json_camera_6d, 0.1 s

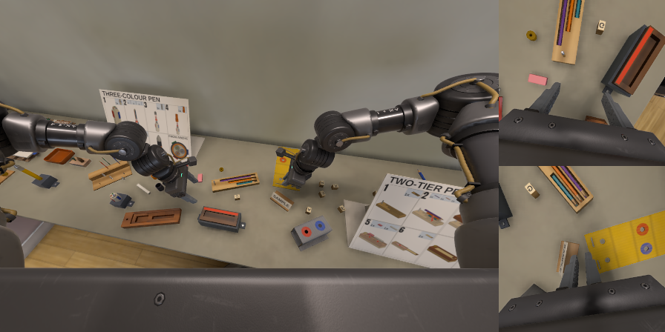R 143 59 652, -23 45 86, 28 -82 50, 14. L -214 94 641, 33 53 78, 15 79 -59, 78. Base. Head 0 54. Camera 660, 0 -59 -81
{"right": {"position": [0.143, 0.059, 0.652], "rotation": [-0.933, -0.355, -0.060, 0.280, -0.820, 0.500], "gripper": 0.014}, "left": {"position": [-0.214, 0.094, 0.641], "rotation": [0.934, -0.307, -0.180, 0.146, 0.791, -0.594], "gripper": 0.078}, "base": [0.000, 0.000, 0.000], "head": [0.001, 0.941]}

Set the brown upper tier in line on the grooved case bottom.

{"right": {"position": [0.143, 0.059, 0.652], "rotation": [-0.933, -0.355, -0.060, 0.280, -0.820, 0.500], "gripper": 0.014}, "left": {"position": [-0.266, 0.116, 0.626], "rotation": [0.931, -0.302, -0.206, 0.128, 0.797, -0.590], "gripper": 0.078}, "base": [0.000, 0.000, 0.000], "head": [0.001, 0.940]}
